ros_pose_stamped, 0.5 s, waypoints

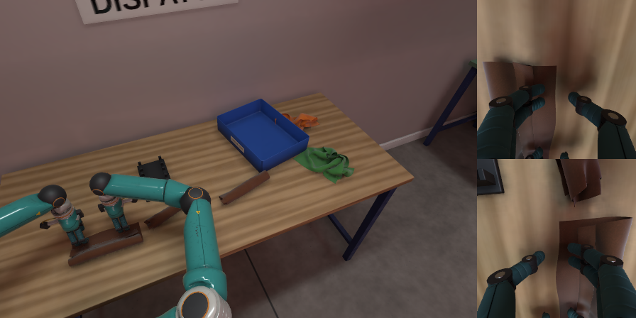R 564 -63 28, 4 -1 -100, -100 0 -4, 35, tips 0 -27 146, 12 25 147, -12 25 147. L 567 79 29, 4 0 -100, 100 0 4, 35, tips 0 27 145, 12 -26 147, -12 -25 146. Base. Camera -136 -221 977, 63 -28 -72, -39 -92 1
right_pose: {position: {x: 0.5643, y: -0.0633, z: 0.0280}, orientation: {x: -0.705, y: 0.709, z: -0.017, w: 0.013}}
right_gripper: {position: 0.0348}
right_thumb: {thumb_x: 0.0000, thumb_y: -0.0266, thumb_z: 0.1456}
right_index: {index_x: 0.0115, index_y: 0.0252, index_z: 0.1469}
right_middle: {middle_x: -0.0115, middle_y: 0.0255, middle_z: 0.1466}
left_pose: {position: {x: 0.5673, y: 0.0793, z: 0.0292}, orientation: {x: 0.708, y: 0.706, z: 0.015, w: 0.013}}
left_gripper: {position: 0.0351}
left_thumb: {thumb_x: 0.0000, thumb_y: 0.0268, thumb_z: 0.1454}
left_index: {index_x: 0.0115, index_y: -0.0256, index_z: 0.1466}
left_middle: {middle_x: -0.0115, middle_y: -0.0252, middle_z: 0.1463}
base: {forward: 0.0000, left: 0.0000, turn_left: 0.000}

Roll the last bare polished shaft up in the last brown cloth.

right_pose: {position: {x: 0.5654, y: -0.0634, z: 0.0447}, orientation: {x: -0.705, y: 0.709, z: -0.016, w: 0.010}}
right_gripper: {position: 0.0684}
right_thumb: {thumb_x: 0.0000, thumb_y: -0.0439, thumb_z: 0.1456}
right_index: {index_x: 0.0115, index_y: 0.0434, index_z: 0.1469}
right_middle: {middle_x: -0.0115, middle_y: 0.0427, middle_z: 0.1467}
left_pose: {position: {x: 0.5676, y: 0.0785, z: 0.0465}, orientation: {x: 0.708, y: 0.706, z: 0.011, w: 0.011}}
left_gripper: {position: 0.0689}
left_thumb: {thumb_x: 0.0000, thumb_y: 0.0438, thumb_z: 0.1454}
left_index: {index_x: 0.0115, index_y: -0.0426, index_z: 0.1466}
left_middle: {middle_x: -0.0115, middle_y: -0.0422, middle_z: 0.1463}
base: {forward: 0.0000, left: -0.0002, turn_left: 0.000}
